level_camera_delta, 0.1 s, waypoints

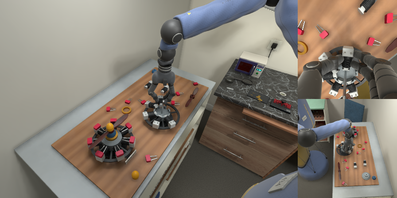R 86 578 654, 0 100 0, 100 1 9, 19, tips 0 -21 176, 15 22 177, -15 19 178. Base. Camera 672, 3 66 75, 100 -4 0

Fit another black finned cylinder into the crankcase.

R500518499509500501486t500527487i500478492m500477491 B500500500
